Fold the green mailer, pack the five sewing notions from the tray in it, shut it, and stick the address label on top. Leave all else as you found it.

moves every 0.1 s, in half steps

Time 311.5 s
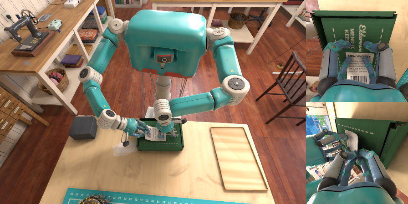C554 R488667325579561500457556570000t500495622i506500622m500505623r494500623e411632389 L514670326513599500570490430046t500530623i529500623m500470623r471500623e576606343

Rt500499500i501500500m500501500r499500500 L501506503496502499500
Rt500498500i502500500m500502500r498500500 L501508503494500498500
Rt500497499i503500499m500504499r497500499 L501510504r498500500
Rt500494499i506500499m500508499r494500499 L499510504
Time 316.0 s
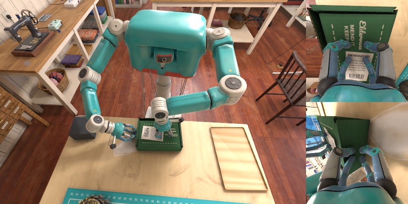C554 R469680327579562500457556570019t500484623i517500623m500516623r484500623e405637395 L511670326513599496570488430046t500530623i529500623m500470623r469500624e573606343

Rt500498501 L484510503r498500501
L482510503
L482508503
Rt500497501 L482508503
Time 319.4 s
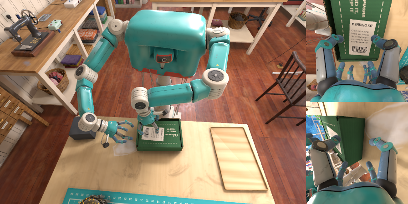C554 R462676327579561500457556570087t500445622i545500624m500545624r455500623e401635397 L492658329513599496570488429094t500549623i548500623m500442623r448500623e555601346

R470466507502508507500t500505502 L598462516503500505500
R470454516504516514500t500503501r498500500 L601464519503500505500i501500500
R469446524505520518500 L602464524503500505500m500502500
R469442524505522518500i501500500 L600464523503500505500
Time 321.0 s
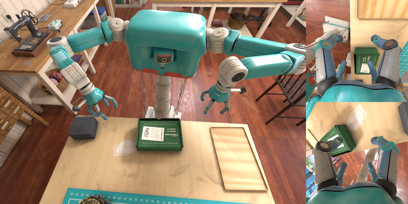C554 R440639340536591479480530593086t500450623i549500623m500549623r451500623e379601410 L565634343500600500570500429086t500550623i549500623m500450623r450500623e633586365

L498498499t500499500i498500500m500503500r503500500
L471512491499502497500t500490500i489500500m500511500r511500500
L433530474498506493500t500494500i491500500m500509500r510500500
L409542463497508491500t500501500i499500500m500501500r501500500
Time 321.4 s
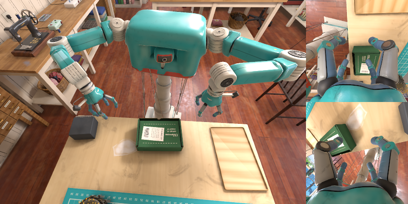C554 R441639341536591478480530593086t500450623i549500623m500549623r451500623e379601410 L559637340503600499569498428073t500543623i543500623m500457623r457500623e626589358

L403544461497508491500t500496500i496500500m500504500r504500500
L408542465496508492500t500488498i484500497m500516497r516500497
L410540467496508492500t500499500i498500500m500502500r502500500
L408540465496508492500t500497500i496500500m500504500r503500500
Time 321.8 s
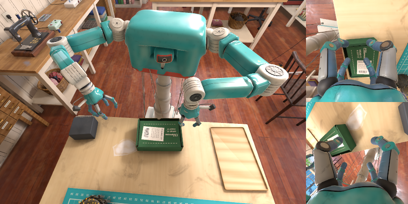C554 R441639340536591479480530593086t500450623i549500623m500549623r451500623e379601410 L536648330510599498564492423061t500539623i535500623m500465622r465500622e604596346

L406542464496508492500t500502500i505500501m500495501r495500501
L417544470495508494500t500499500
L431544478497506497500
L449544488
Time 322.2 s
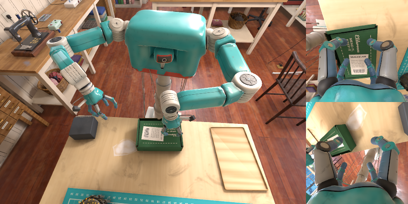C554 R440639340536591479480530593086t500450623i549500623m500549623r451500623e379601410 L519659324514599496559488420064t500539623i538500623m500462623r462500623e583601342

L464546495498502499500
L473542500
L480536502
L489528503
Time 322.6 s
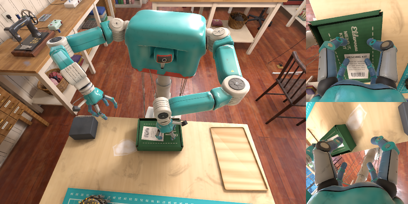C554 R440639340537591479480530593086t500450623i549500623m500549623r451500623e379601410 L513668324514599495559488420064t500539623i538500623m500461623r462500623e576607343

L497520501
L502514501
L502512501
L502512501
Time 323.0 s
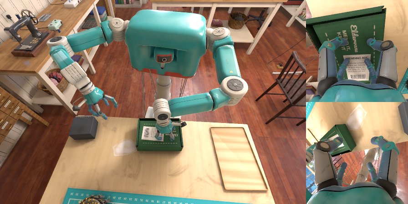C554 R441639340536591478480530593086t500450623i549500623m500549623r451500623e379601410 L513670324513599495559488420064t500539623i538500623m500462622r462500622e575608343

L502512501r499500501
hold
Lm500499502
Lr498500502
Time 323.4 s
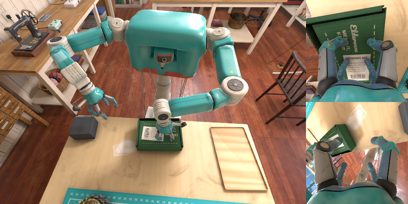C554 R441639340536591479480530593086t500450623i549500623m500549623r451500623e379601410 L513670323513599495559488420064t500539623i538500623m500462622r462500622e575609343

hold
hold
L504504501m500498502r497500502
L504494501
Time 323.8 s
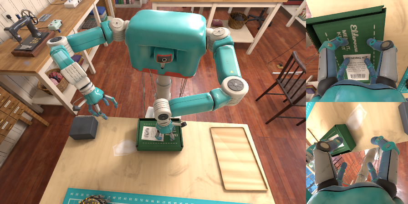C554 R441639340537591479480530593086t500450623i549500623m500549623r451500623e379601410 L513670323513599495559489420063t500539623i538500623m500462623r462500623e575608343

L504484501
L506472502m500498501r497500501
L514456502m500500499r500500499
L522446503m500501499r501500499
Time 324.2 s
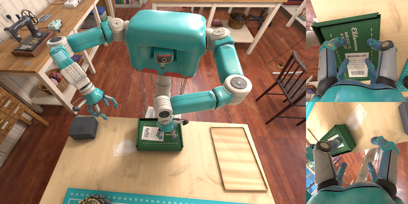C554 R440639340537591479480530593086t500450623i549500623m500549623r451500623e379601410 L515663323514599495559488420065t500539623i538500623m500460624r460500624e577605342

L527444502
L525448502
L516466503
hold
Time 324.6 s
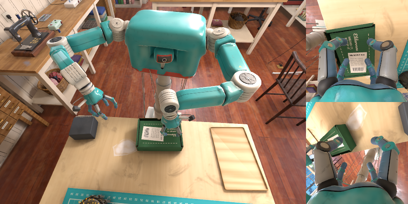C554 R441639340537591479480530593086t500450623i549500623m500549623r451500623e379601410 L519655323514599495559488420064t500539623i538500623m500461624r461500624e582600342

hold
hold
L472508504501498504500
L443520507500498506500
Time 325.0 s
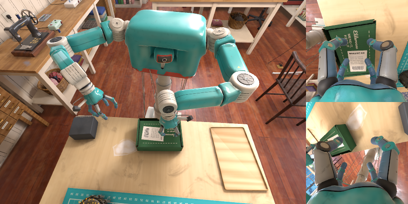C554 R441639340536591479480530593086t500450623i549500623m500549623r451500623e379601410 L517656324513599495560489420064t500539623i538500623m500461624r461500624e580601342

L430526509499498508500
L430526509499498508500
L434526509501498509500
L436526509501498509500
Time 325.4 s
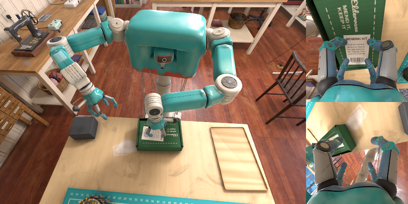C554 R441639340536591479480530593086t500450623i549500623m500549623r451500623e379601410 L500663325506600497562494421064t500539623i538500623m500461624r461500624e568605343

L439526508499498508500
L445526508499498508500
L467520506
L489516503
